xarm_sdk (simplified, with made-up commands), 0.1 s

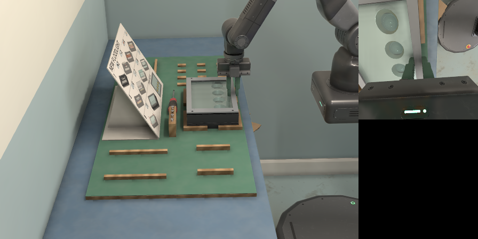R 467 -8 80, 0 0 -100, -100 0 0, 16. Base. Camera 618 1711 932, 2 -87 -49, -100 -1 -3
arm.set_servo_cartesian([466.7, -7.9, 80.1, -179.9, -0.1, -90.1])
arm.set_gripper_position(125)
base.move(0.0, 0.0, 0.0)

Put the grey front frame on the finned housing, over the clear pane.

arm.set_servo_cartesian([466.6, -8.2, 79.4, -179.8, -0.2, -90.1])
arm.set_gripper_position(241)
